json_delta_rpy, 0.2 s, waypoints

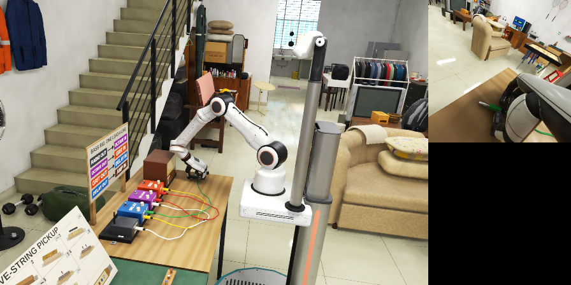R 492 -372 -4, 7 -20 -98, -94 -33 0, 9, tips 25 45 154, 25 90 156, 9 61 102, -14 56 92, -31 57 83. Base. Camera 131 1516 910, 13 -94 -33, -98 -16 6

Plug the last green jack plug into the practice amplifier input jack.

{"arm": {"position": {"x": -0.5, "y": -0.8, "z": -2.8}, "rotation": {"roll": 0.0, "pitch": 0.1, "yaw": 1.0}, "grip": 0.11, "thumb": {"thumb_x": -0.8, "thumb_y": -5.1, "thumb_z": 2.6}, "index": {"index_x": -0.6, "index_y": 2.4, "index_z": 1.1}, "middle": {"middle_x": 0.0, "middle_y": 0.0, "middle_z": 3.0}, "ring": {"ring_x": -1.0, "ring_y": 1.0, "ring_z": 2.0}, "little": {"little_x": 0.3, "little_y": -0.5, "little_z": 0.8}}, "base": {"forward": 0.0, "left": 0.1, "turn_left": 0.0}}
